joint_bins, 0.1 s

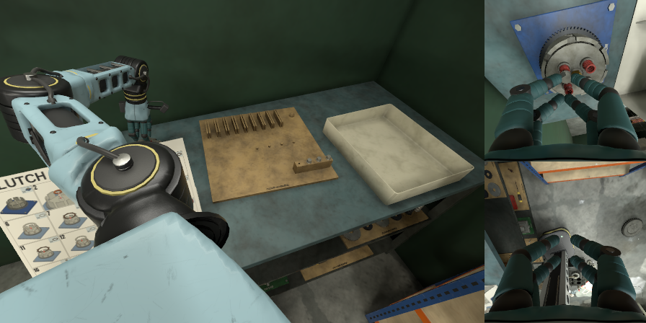R joints 92 64 -81 113 -85 100 -23, 434 -259 274, 0 0 -100, -30 -96 0, 15, tips 19 -16 131, 19 15 131, -19 16 131, -19 -16 131. L joints 90 116 -108 68 -91 82 -161, 102 726 120, -21 -3 -98, -40 -91 11, 11, tips 19 15 131, 19 -12 129, -19 -8 131, -19 6 131. Torso joints 741. Base. Head 58 49. Camera 92 68 639, 34 56 -75, 85 -52 0

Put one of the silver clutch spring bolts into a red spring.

128 128 128 128 128 128 128 34 128 128 128 128 128 128 128 128 128 128 128 128 128 128 128 128 128 128 128 49 128 130 128 128 125 129 128 124 128 128 135 128 128 128 128 128 128 128
